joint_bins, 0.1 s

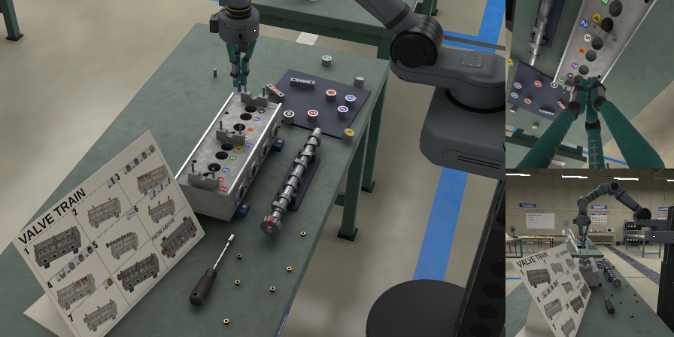R joints -4 4 43 81 -18 66 1, 652 8 234, 0 -1 -100, 33 94 0, 8. Torso joints 865. Base. Camera 63 1485 1320, 26 -71 -66, -94 -35 1

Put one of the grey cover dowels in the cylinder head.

122 126 131 122 128 130 140 0 128 128 128 128
